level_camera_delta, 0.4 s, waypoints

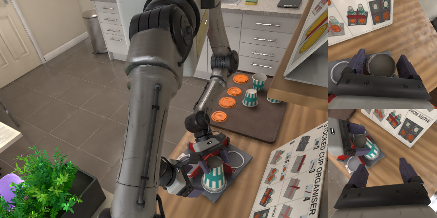R 12 686 431, 67 71 22, 31 0 -95, 79. L 108 757 534, 32 67 -67, -90 0 -44, 79. Base. Camera 896, -7 65 75, 99 11 0

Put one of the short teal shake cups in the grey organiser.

R500500501500501500500 L498488504500499499500 B500500500
